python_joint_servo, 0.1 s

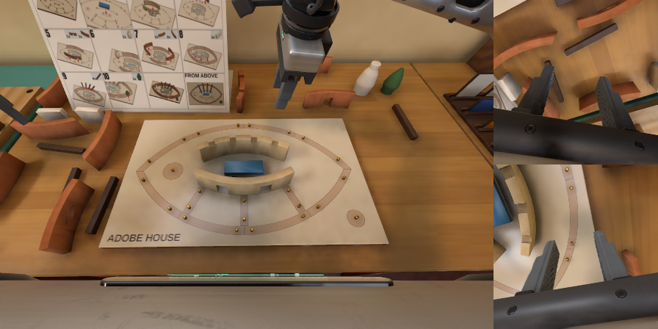R joints 92 31 -79 107 -91 93 -14, 426 -64 129, 13 11 -99, 99 0 13, 42. L joints 103 88 -80 125 -76 108 -85, 300 361 166, 0 0 -100, -82 57 0, 50. Torso joints 316. Base. Head 0 58. Camera 109 0 374, 53 0 -85, 0 -100 0
right.servo_j([1.600, 0.536, -1.387, 1.869, -1.590, 1.619, -0.247])
right.gripper.move(0.042)
left.servo_j([1.790, 1.534, -1.391, 2.184, -1.323, 1.892, -1.488])
left.gripper.move(0.050)
torso.move(0.316)
base.move(0.000, 0.000, 0.000)
head.move(0.001, 1.012)

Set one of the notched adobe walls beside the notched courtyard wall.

right.servo_j([1.579, 0.551, -1.420, 1.723, -1.693, 1.570, -0.417])
